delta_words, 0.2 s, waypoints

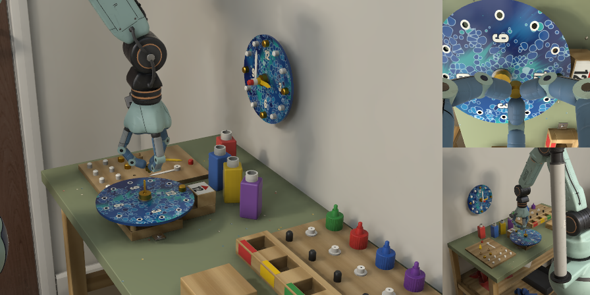R -144 660 1381, 1 100 1, 100 -1 -2, 10, tips 0 -14 133, 11 6 133, -10 6 133. Base. Camera 779, 0 41 91, 100 -1 0

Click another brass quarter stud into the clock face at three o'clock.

R right 16 near 51 tipaway 0 close 10t500507495i490494492m510494493 B500500500
